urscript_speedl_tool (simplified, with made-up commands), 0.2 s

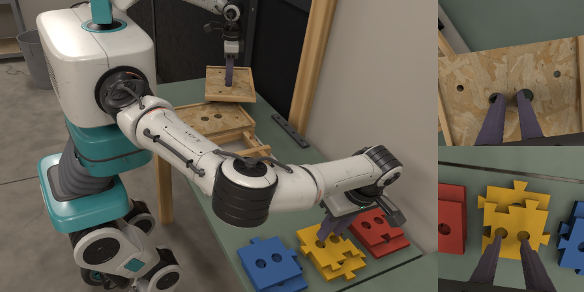R 300 666 557, -8 98 19, -92 0 -38, 33. L 68 613 1215, 0 100 0, -1 0 100, 20. Base. Camera 707, 3 60 80, 100 -5 0

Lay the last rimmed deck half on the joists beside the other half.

right: speedl(in_tool([0.000, 0.000, 0.000, 0.00, 0.00, 0.00]), a=5)
right: rq_move(188)
left: speedl(in_tool([-0.011, -0.260, -0.003, -0.02, 0.00, 0.86]), a=5)
left: rq_move(255)
set_base([0.000, 0.000, 0.00])
